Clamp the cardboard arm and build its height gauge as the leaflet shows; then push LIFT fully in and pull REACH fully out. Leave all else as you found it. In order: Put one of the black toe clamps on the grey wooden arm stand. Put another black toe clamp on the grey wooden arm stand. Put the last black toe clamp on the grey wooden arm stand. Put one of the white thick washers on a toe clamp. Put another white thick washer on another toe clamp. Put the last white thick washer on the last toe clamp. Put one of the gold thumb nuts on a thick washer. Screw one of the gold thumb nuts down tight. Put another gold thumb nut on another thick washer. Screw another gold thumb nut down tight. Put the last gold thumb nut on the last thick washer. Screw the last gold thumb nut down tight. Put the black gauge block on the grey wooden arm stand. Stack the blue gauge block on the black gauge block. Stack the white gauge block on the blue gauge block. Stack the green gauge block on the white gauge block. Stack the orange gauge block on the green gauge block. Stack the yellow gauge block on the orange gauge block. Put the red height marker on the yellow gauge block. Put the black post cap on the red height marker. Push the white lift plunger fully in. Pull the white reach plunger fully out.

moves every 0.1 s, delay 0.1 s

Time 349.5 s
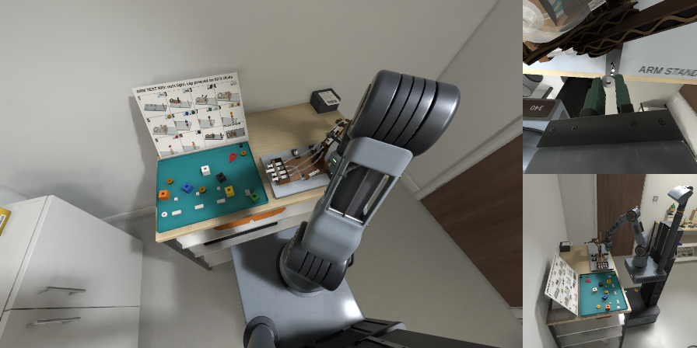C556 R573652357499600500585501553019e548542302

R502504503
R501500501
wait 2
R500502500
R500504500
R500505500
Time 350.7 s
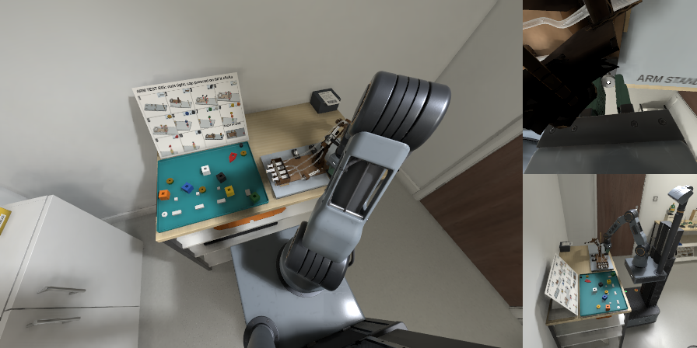C556 R574658358499600500585500553019e550545307

R500505500
R500506500
R500506500
R500506500
R500504500
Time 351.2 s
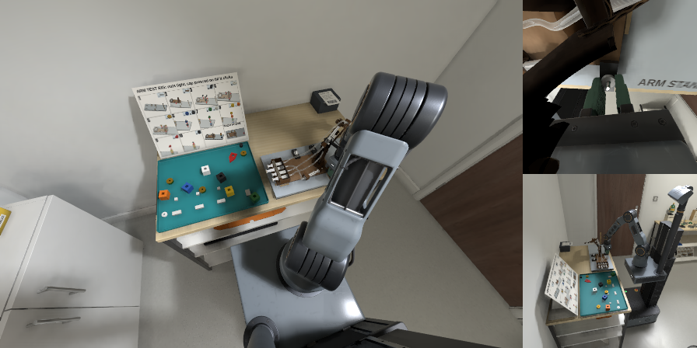C556 R574660358499600500585500553019e551546308

hold
hold
R500501500499500500515
R500501500499500500509
hold
hold
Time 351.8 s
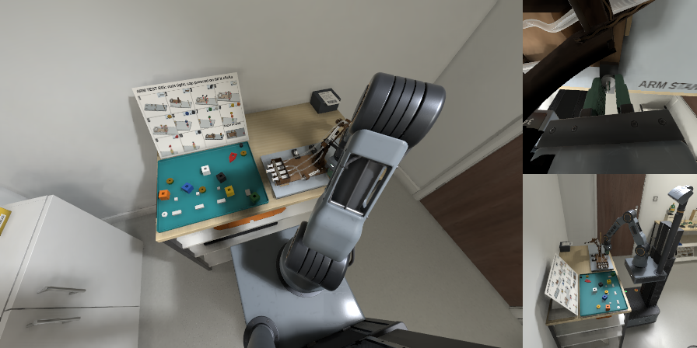C556 R574661358499600500585501553019e551547309

hold
hold
hold
hold
R501489500
R502474499
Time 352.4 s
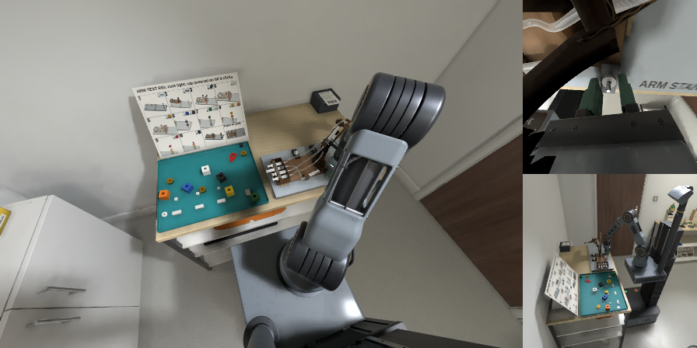C556 R574661358499600499585501553028e551547309

R504459492
R506452485
R499454479
R486462476
R467471477
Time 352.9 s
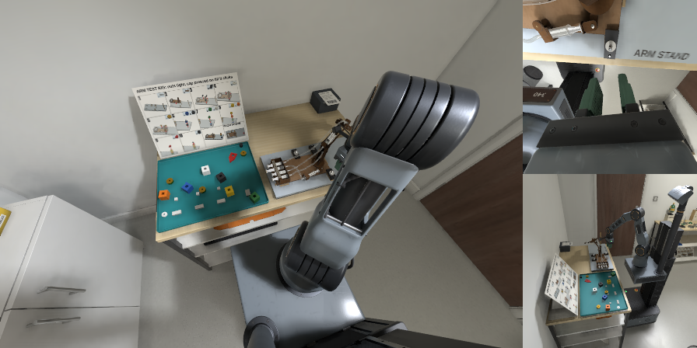C556 R574639351500600500585500553028e545539294

R451479481500500500500
R441486486500502500500
R438492489501506501500
R436496493503512502500
R436497495504518503500
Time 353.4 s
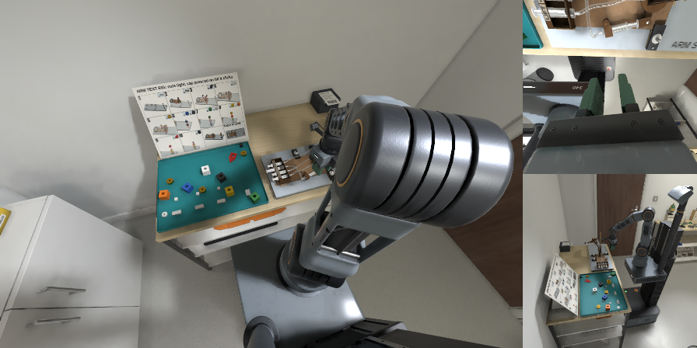C556 R544631342500600502589499545028e533534271

R436499497505522503500
R436500497506524503500
R437501498507524502500
R437502498506524502500
R436504498506523502500
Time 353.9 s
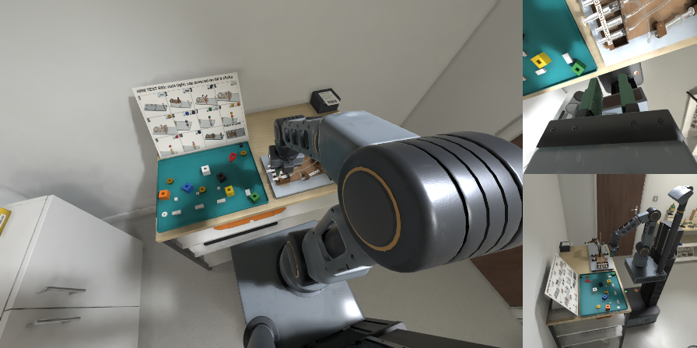C556 R515630340500599512600499509028e534534266

R436505498506522501500
R437506497506521500500
R436507497506521500500
R437508496505521500500
R437509495505521499500
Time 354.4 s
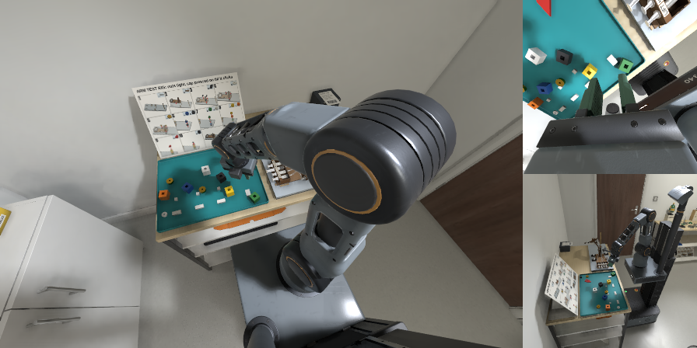C556 R479633338509597522594499466028e524535279

R438510494505521499500
R438512493505521498500
R439514491504521498500
R439516490504521497500
R441517487504521497500
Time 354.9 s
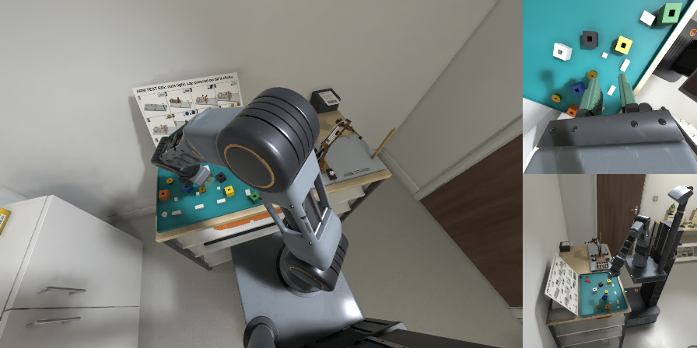C556 R451638334521595524577499436028e504542288

R442519485504521496500
R445522482504520496500
R447525479503518497500
R453527476502513498500
R460528475501509499500
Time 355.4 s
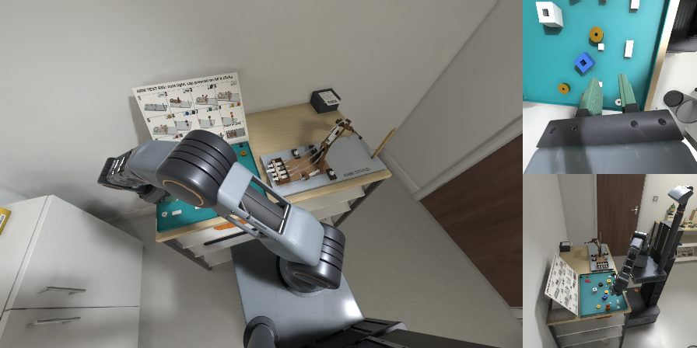C556 R422649324536591520550500413028e477561291

R473523479501505499500
R483516485500502500500
R492508492
hold
hold
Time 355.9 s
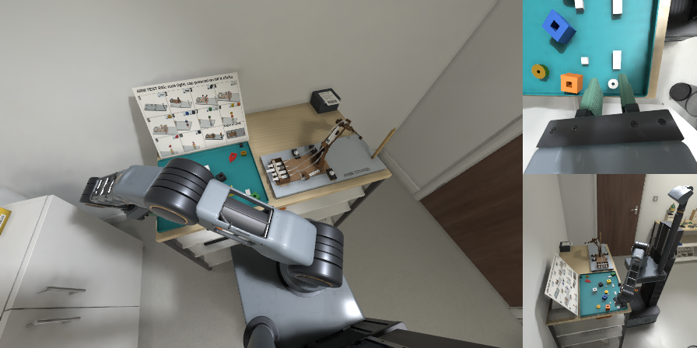C556 R411658315538591519544500410028e466575289

hold
R502511500
R504522500
R504525500
R502520500
R500512500
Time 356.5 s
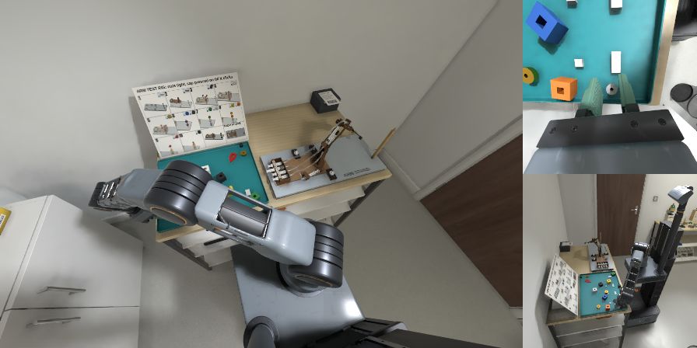C556 R412664315538591519544500410028e465577289

R500504500
hold
hold
R500501500500500500472
hold
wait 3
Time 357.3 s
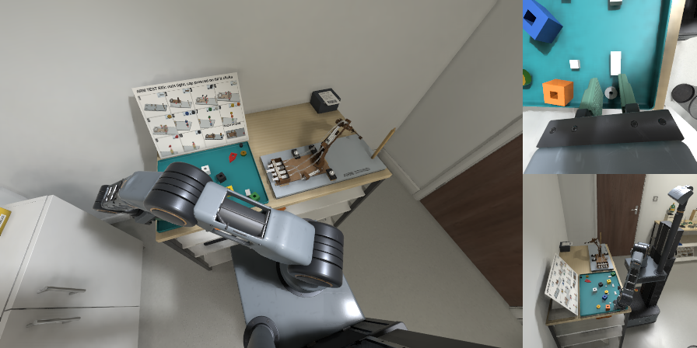C556 R412667315538591519544500410023e464579289

hold
hold
hold
R500491500
R502481501500501500500
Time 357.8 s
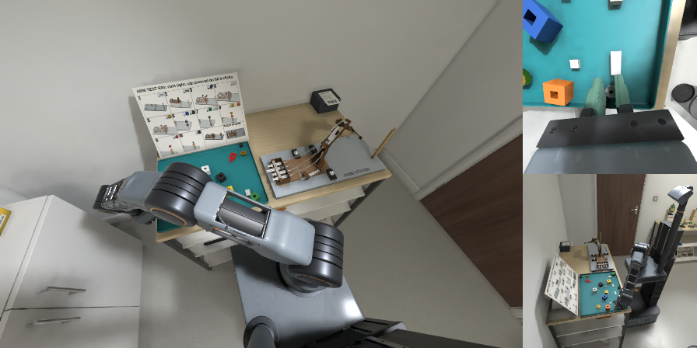C556 R412667315538591519544500410018e464579289

R509477505500505500500
R519480510500509500500
R532479518500516500500
R543475524500522500500
R548474529499524500500
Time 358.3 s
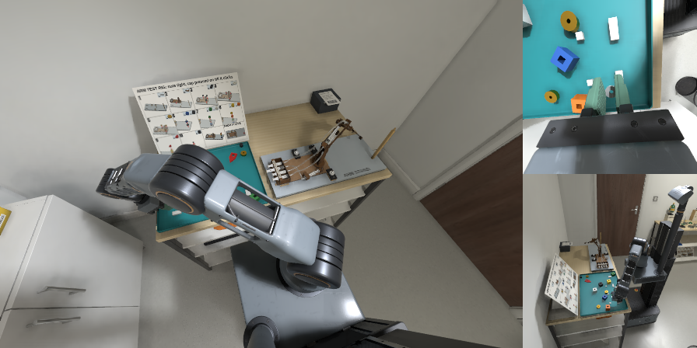C556 R422656321540591512528501404018e470570292

R550475531499524499500
R552477533500523499500
R553479534500522499500
R553481534500521499500
R553483534500520499500
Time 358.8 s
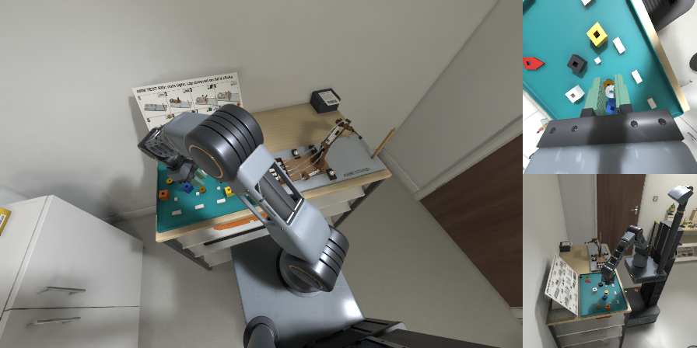C556 R449644338541591494486500401018e487556301

R554486535500520500500
R554489535500519500500
R555492536501519499500
R556495535501519499500
R556498534500519499500
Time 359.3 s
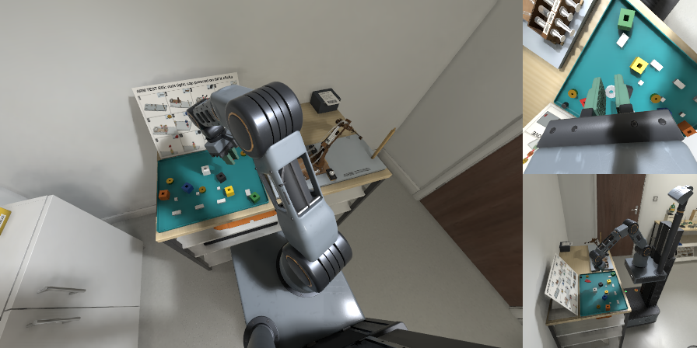C556 R476638357537591480452500412018e502551309

R557501534500519500500
R557504531500518500500
R558506530500517499500
R558509527500515499500
R559511525501514499500
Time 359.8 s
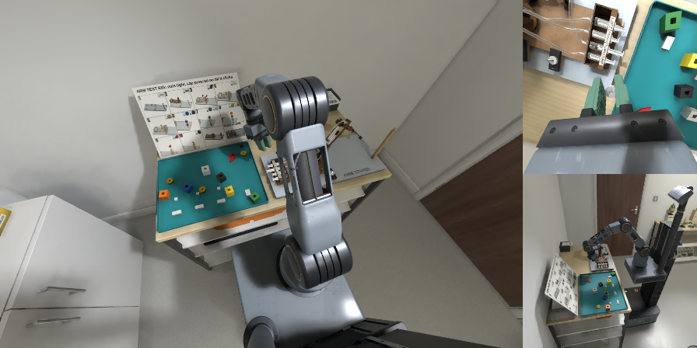C556 R509640376527591467424499435018e518554321

R561513523501511500500
R561514521500508500500
R562516518500505500500
R562516515
R560516512501500499500
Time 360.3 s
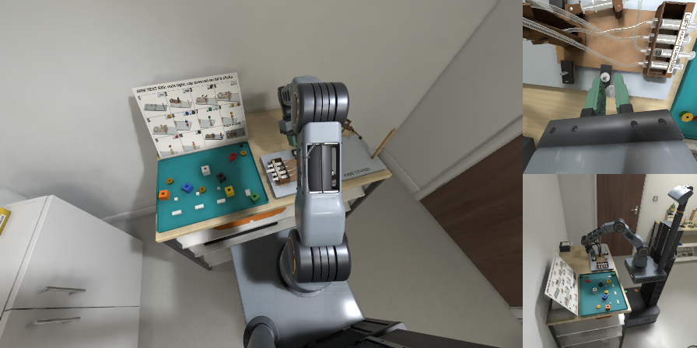C556 R541647387522591464416499446018e532561331

R555515510
R542511507
R529508504
R515504502
R505501501500500500500
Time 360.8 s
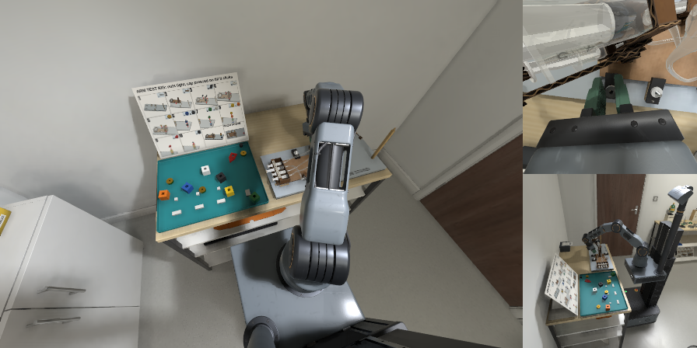C556 R561652390523591465416500446018e541567334

hold
hold
R499501500
R498503500
R498505500
R499505500
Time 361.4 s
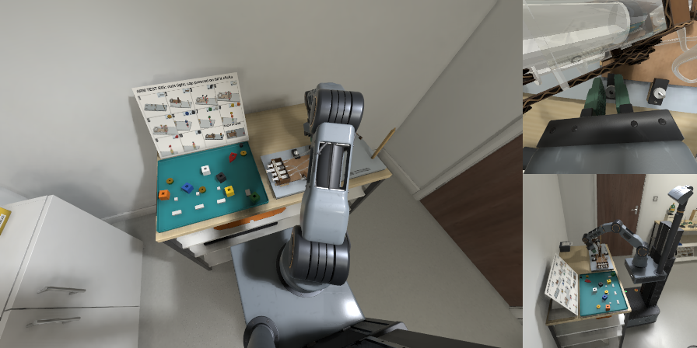C556 R561653391523591465416500446018e541567334

R500504500
R500504501
R500507500
R500500500
hold
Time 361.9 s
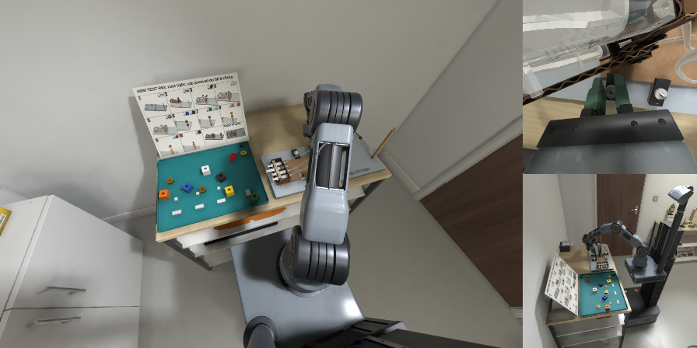C556 R560655391523591465416500446018e541568335

hold
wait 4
R500501500
R501502500
R501502501
hold
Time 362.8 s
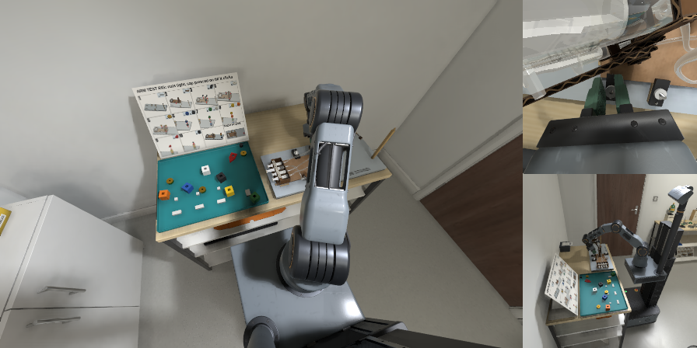C556 R560654391522591465416500446018e541568335

hold
R500500501500500499500
R499500501
hold
R499500499
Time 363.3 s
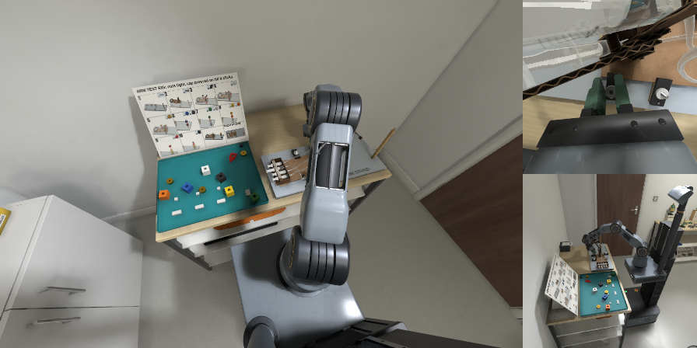C556 R560654391523591465416501446018e541568335

hold
R500500499
hold
R501500499
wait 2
R500501500
R500503500
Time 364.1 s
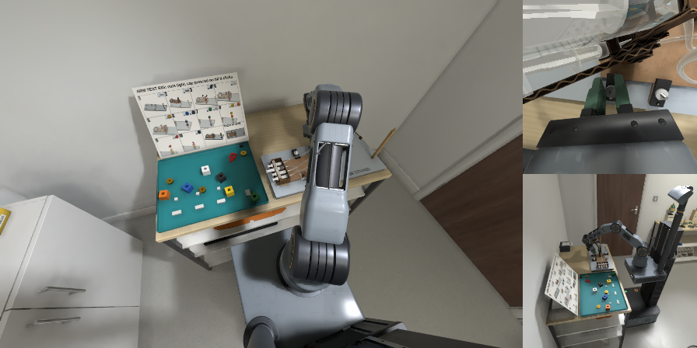C556 R560655391523591465416501446018e541568335

R500505500
R500506500
R500506500
R500506500
R500506500
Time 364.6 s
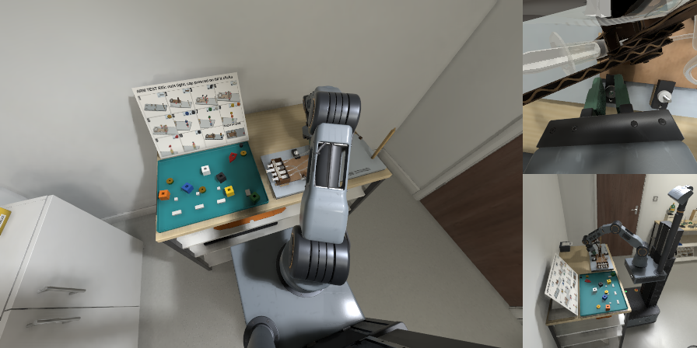C556 R560658391523591465416501446018e541569336

R500506500
R500504500
R500502500
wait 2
R500501500500500500515
R500501500500500500510
hold
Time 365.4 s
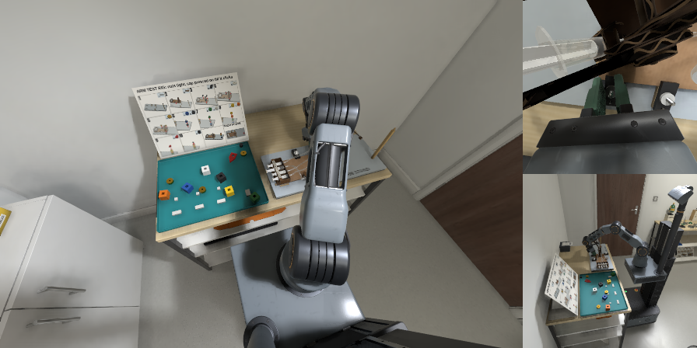C556 R560659391523591465416501446018e541570337

hold
hold
R500500500
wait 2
R499487501
R496474502500499500508
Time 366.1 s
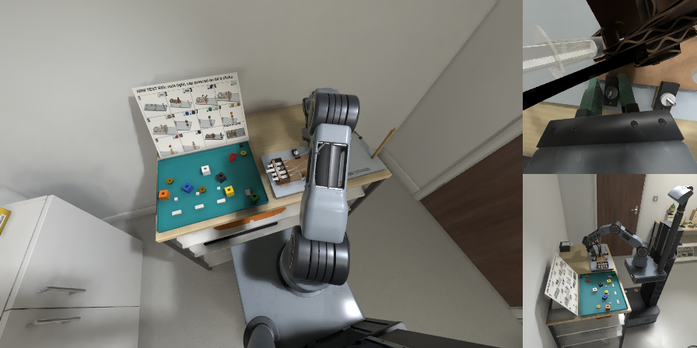C556 R560658391523591465416501446028e541570336

R483468507500493500500
R467473511500486501500
R452483512500478501500
R443493510501472501500
R437501506501471501500
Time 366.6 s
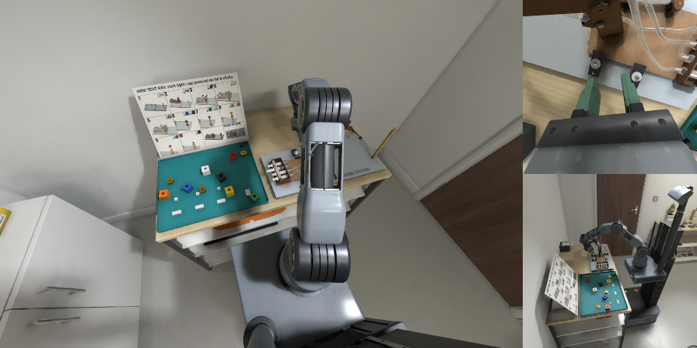C556 R541646395532591474436500424036e530564333

R435506502501473501500
R436510499500475501500
R435512496500476502500
R436514493500477502500
R437515492500477502500
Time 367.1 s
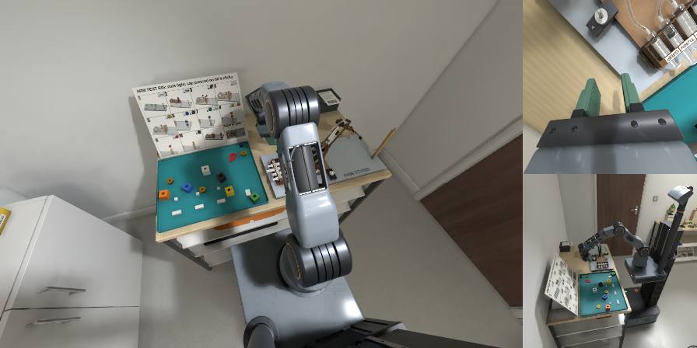C556 R507651393538592491477500403036e513563329

R439515491500479501500
R443514492500482501500
R456511494500489501500
R471507497500495501500
R486503498
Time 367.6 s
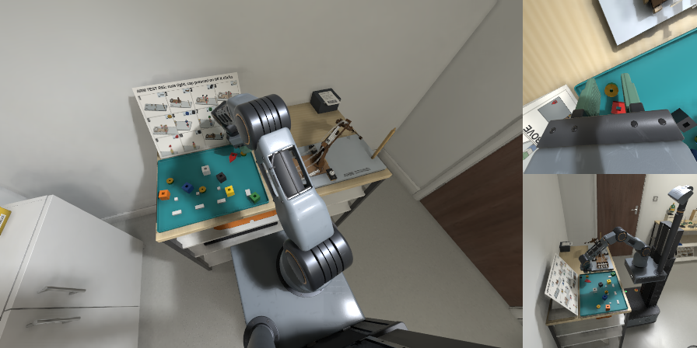C556 R483657389538592501503500400036e502567327

hold
hold
hold
hold
R498511503
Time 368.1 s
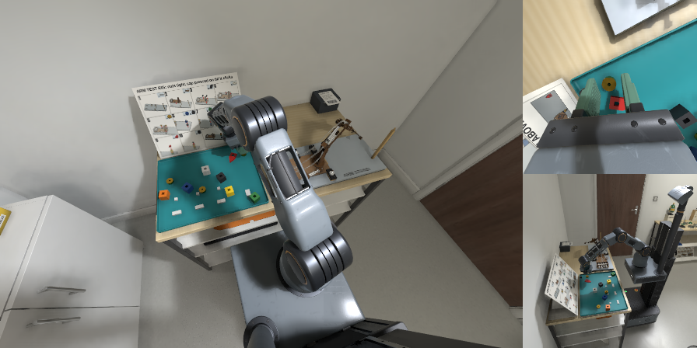C556 R480658389538593501504500400036e500568327

R496521504
R497525503
R499519501501499501500
R500511500
R500504500500500500500
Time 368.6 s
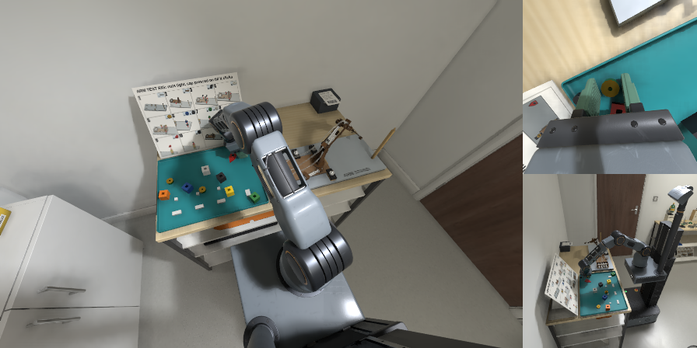C556 R479667390537593502504500400036e498574330

hold
hold
hold
R500501500500500500465
hold
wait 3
